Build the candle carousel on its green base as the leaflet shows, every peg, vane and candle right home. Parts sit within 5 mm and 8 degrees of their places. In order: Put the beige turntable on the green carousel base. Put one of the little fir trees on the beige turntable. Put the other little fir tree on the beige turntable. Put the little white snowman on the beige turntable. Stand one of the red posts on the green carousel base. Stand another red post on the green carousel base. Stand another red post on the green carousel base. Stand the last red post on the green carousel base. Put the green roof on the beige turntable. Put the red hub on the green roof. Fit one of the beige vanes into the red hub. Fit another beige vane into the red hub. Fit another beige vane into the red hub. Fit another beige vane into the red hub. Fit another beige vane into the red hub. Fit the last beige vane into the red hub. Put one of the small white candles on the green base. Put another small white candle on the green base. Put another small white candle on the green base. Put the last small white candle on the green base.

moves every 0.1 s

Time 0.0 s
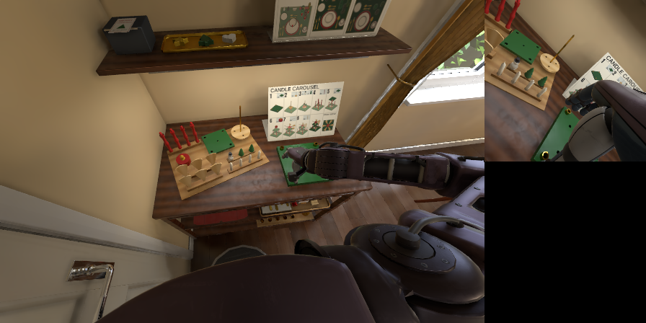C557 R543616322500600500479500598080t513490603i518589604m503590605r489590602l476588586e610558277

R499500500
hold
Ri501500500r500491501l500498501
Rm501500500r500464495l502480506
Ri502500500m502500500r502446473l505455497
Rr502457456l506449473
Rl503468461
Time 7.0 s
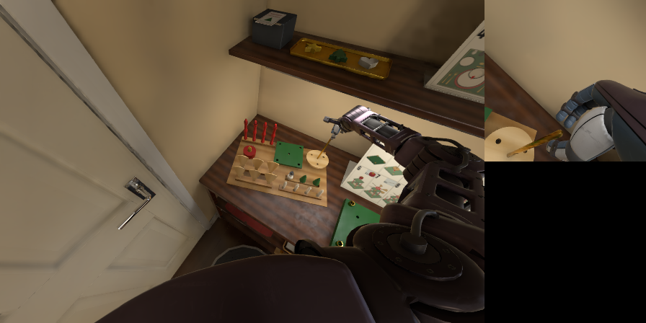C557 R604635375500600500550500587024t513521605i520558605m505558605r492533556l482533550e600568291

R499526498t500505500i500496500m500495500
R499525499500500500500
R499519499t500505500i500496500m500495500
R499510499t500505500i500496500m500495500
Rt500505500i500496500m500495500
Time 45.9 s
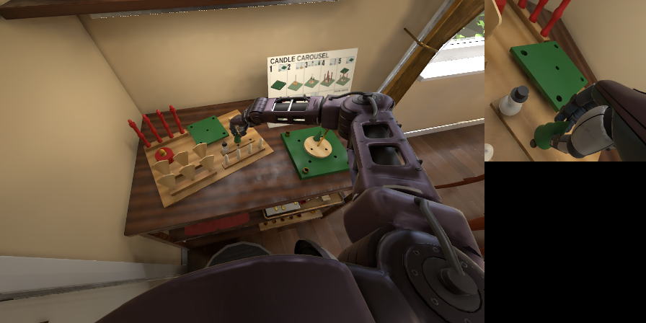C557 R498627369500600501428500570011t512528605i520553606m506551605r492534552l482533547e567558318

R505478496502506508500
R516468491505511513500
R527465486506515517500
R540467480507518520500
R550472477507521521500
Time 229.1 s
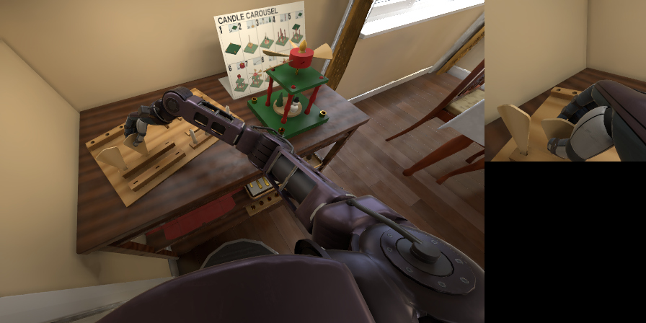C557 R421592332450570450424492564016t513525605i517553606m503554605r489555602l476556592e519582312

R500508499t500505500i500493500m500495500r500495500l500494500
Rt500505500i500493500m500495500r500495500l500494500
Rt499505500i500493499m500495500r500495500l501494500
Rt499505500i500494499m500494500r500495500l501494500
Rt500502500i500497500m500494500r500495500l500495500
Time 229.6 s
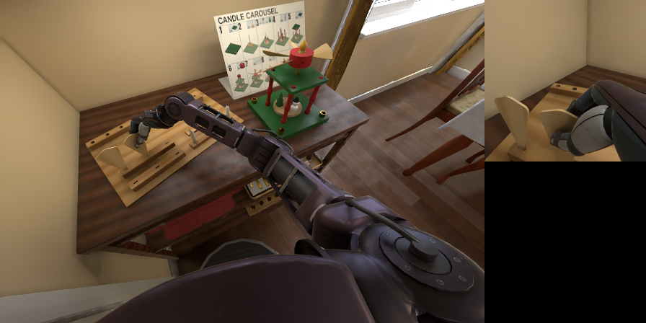C557 R421594332450571450424492564002t513531605i517545606m503547606r489547602l477547592e520584312

Rt500503499m500499499r500492500l500494500
Rt501507497i500495498m500500499
R500495499t500508497
R500487499t500510498i500496499m500499500r500497500l500497499
R499480500t500510498r500499499
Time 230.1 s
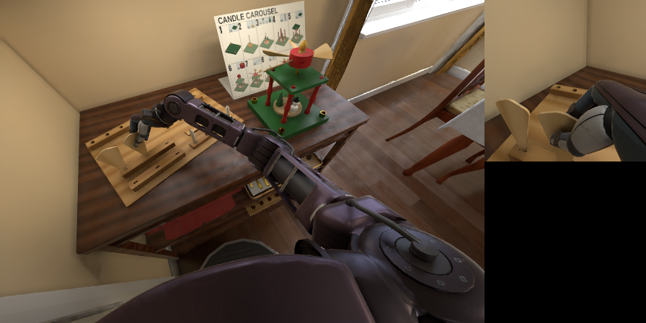C557 R421592332450571450424492564001t513530605i518542605m503544605r489540603l477541592e520583312

R499478500r501498499
R499482499
hold
hold
R500499499
hold
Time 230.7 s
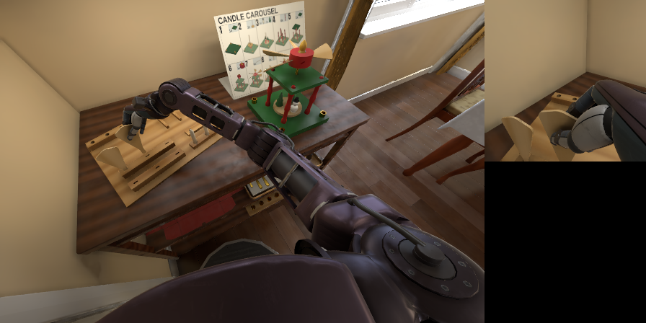C557 R421586332450571450424492564000t513532605i518544606m503544605r490540603l477539591e519579314

R500498499501500501500
R501493499504501502500
R504486499508502504500
R511480499515503507500
R519478499521504510500
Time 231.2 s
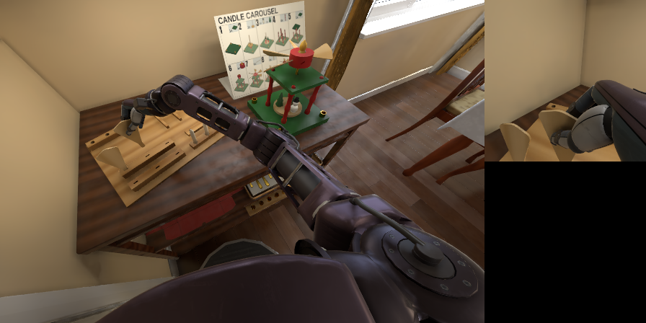C557 R424580333444573462427477564000t513532605i518544606m503544605r490540603l477539591e523580315

R529480499525505511500
R537483500527505511500
R544488501529505511500
R549492503529505510500
R554496504530505508500
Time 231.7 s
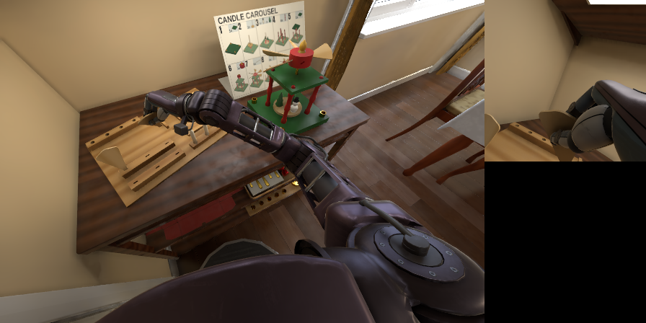C557 R441573335430571499439440552000t513532605i518544606m503544605r490540603l477539591e544589312

R559497505530505506500
R563499506529505504500
R566500508528506502500
R566501509527506500500
R566501509525505498500
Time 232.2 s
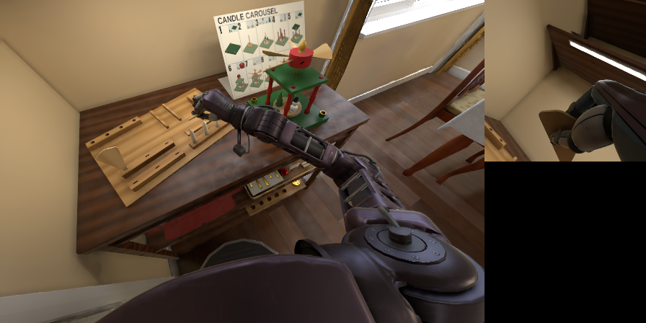C557 R475572340428556542446417518000t513532605i518544606m503544605r490540603l477539591e575591300

R566500511523505496500
R566499512521506494500
R566499513518506492500
R565497514516506492500
R566494516513506492500
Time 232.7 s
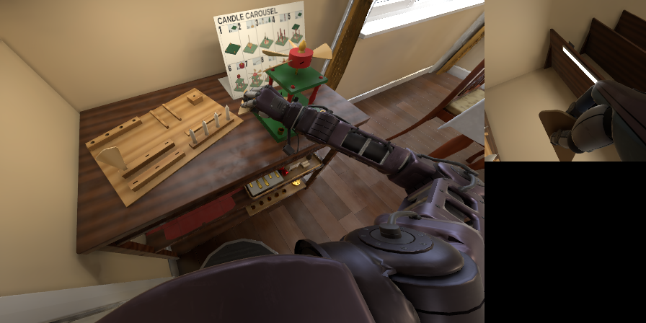C557 R508571346439546565438422497000t513532605i518544606m503544605r490540603l477539591e602574284

R565493516510505493500
R565489518
R564486519502502498500
R558483519
R549482518500501500500
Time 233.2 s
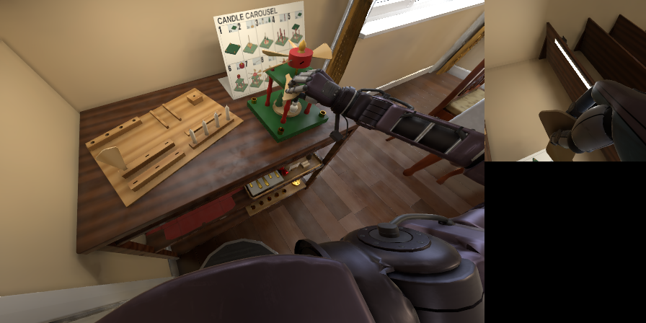C557 R539564354444544570433426494000t513532605i518544606m503544605r490540603l477539591e613552272

R536484515
R524487512t501509497i499494498r500499499
R512493507
hold
hold
hold
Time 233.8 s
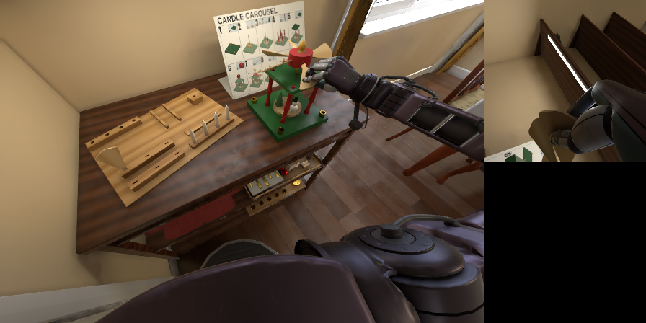C557 R547560358444544570434425494000t513532605i517544606m503544605r489540602l477539591e614549270

R499499500
hold
R499499502499500499500
R498499504499501498500
R497499505499501498500
R497499505499501498500
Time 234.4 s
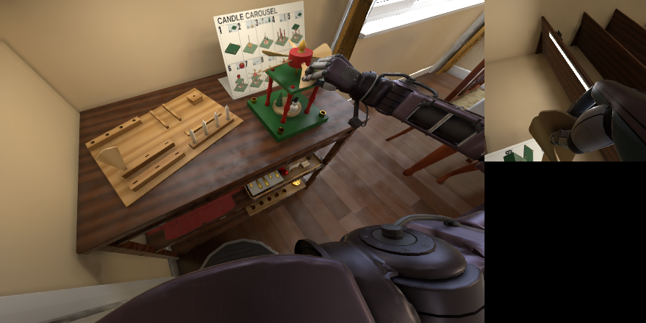C557 R547560359445546570432427495000t513532605i517544606m503544605r489540602l477539591e613550271

R498499505
R499499506
R499500506
R499500507
hold
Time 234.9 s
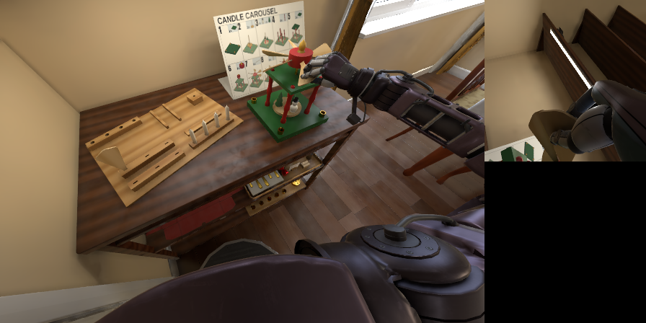C557 R547560362446547570432427496000t513532605i517544606m503544605r489540602l477539591e612553274

hold
hold
R500500505
R500501510
R500501513500499501500
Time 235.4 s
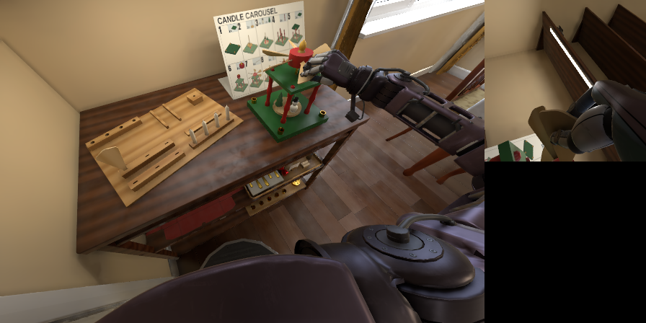C557 R547560365446547570432427496000t513532605i517544606m503544605r489540602l477539591e611555276

R499501511501500501500
R495504505505504503500
R491507499509509504500
R484507498507516503500
R479503502503522500500
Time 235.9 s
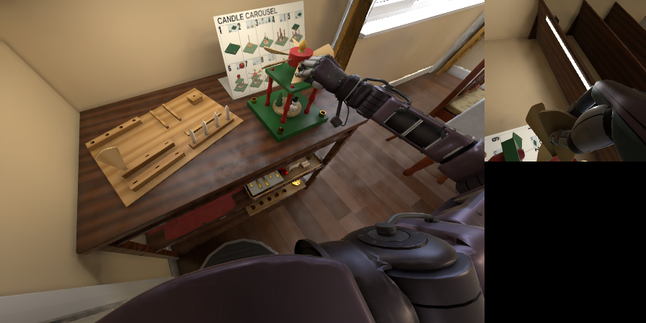C557 R543562368455538581435424500000t513532605i517544606m503544605r489541602l477539591e610560276

R475502504500525499500
R476501506500526499500e477558507
R478500509500526500500t499509497r500499500
R479498511501527500500
R479498513501526500500
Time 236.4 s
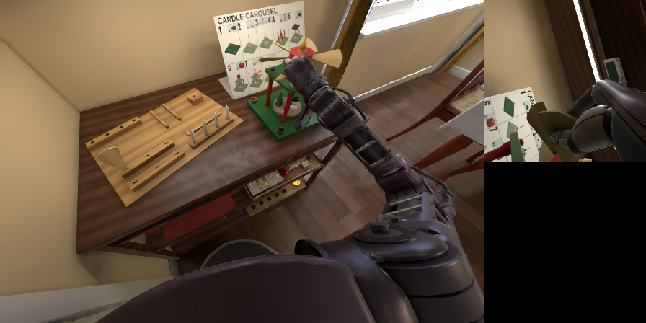C557 R534563372494539592440425528000t513532605i517544606m503544605r489541603l477539591e598585281

R479498514501526500500
R481499516500526500500
R482499517500526500500
R485498516501523500500
R488498513501518500500
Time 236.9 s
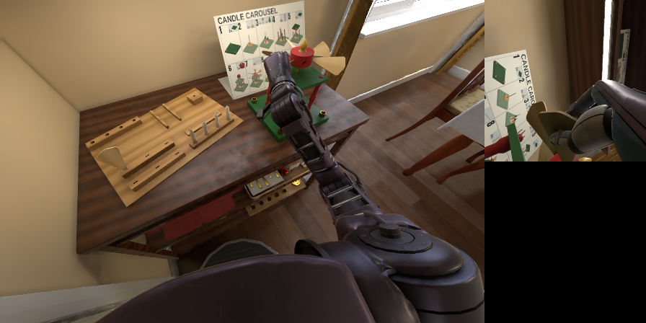C557 R528563380532539586457425550000t512532605i517544606m503544605r489541603l477539591e568602294

R492498506501510500500
R494498501
hold
R498499499
hold
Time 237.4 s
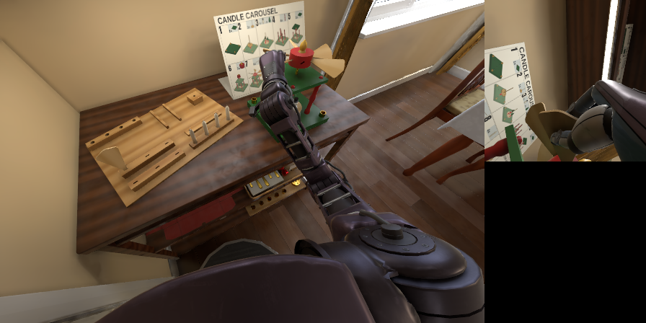C557 R526563381537539585460425552000t512532605i517544606m503544605r489541603l477539591e561603296

hold
Rt500504499i500497499
Rt500501500i500501500r500500501
Rt500498500i500502500m500502500r500502500l500502500
Rt500496499i500505500m500505500r500505500l500504500
Rt500491499i500514500m500511500r500516500l499513501
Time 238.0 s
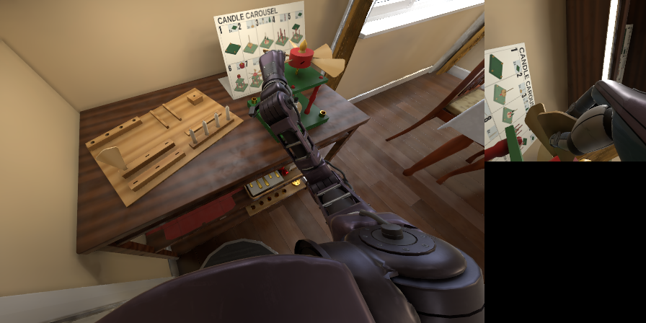C557 R526563381537538585460425552003t512529605i517543606m503546605r489543603l477541591e561603296

Rt500489499i500518499m500511501r500515499l499515501
Rt500494500i500512499l500511500
Rt500499500i500504499r501503499l501507500
Rm500501500l501505500
Ri500498500
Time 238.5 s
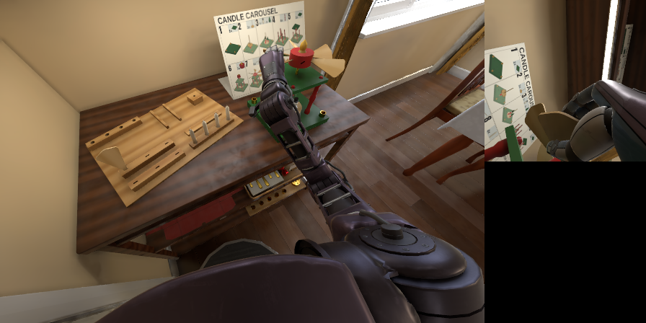C557 R526563381537538585460425552023t512521605i517558605m503556606r490557602l477557592e561603296

hold
hold
R490500494
R481501490t500499500i500501500m500501500r500501500l500501500
R472501485
